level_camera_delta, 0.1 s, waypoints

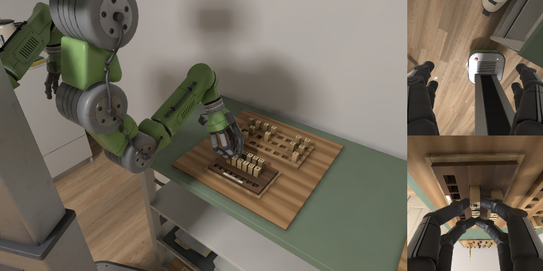R 86 593 730, 38 88 -30, 63 0 78, 12, tips 19 -14 146, 18 15 146, -18 5 147, -18 -6 146. L -461 472 903, 0 100 0, 97 0 -24, 126, tips 18 74 147, 18 -74 147, -18 -74 147, -18 74 147. Base. Camera 665, -1 58 81, 100 2 0

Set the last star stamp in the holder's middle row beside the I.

R499509500505500496488t500505498i500493497m500490496r500509496 L500500500500500500500
